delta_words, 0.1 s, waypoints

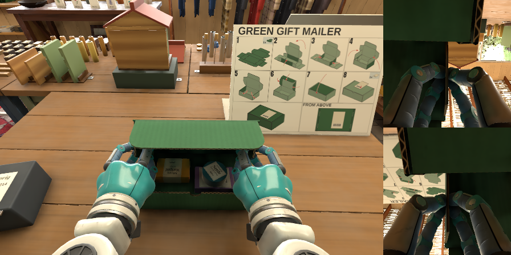R 111 276 236, 4 20 98, -68 -71 17, 1, tips 0 -7 123, 8 0 123, 0 7 123, -8 0 123. L -101 274 240, -1 20 98, -68 71 -15, 3, tips 0 6 122, 9 0 122, 0 -10 122, -6 0 123. Base. Head 0 42. Camera 395, 0 67 74, 100 0 0

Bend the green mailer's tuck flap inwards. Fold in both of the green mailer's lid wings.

R left 1 down 3 near 2 tipaway 1 close 1t500517489i477500484m500478484r522500485 L right 1 down 5 near 1 tipaway 1 close 3t498483488i481504488m494513493r522504484 B500500501 E501500
